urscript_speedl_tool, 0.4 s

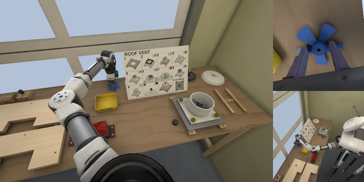R -164 582 607, 1 100 0, -8 0 100, 42. Base. Camera 606, 0 73 68, 100 0 0

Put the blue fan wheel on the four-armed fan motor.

speedl(in_tool([0.000, 0.000, 0.001, 0.00, 0.01, -0.01]), a=5)
rq_move(210)
set_base([0.000, 0.000, 0.000])
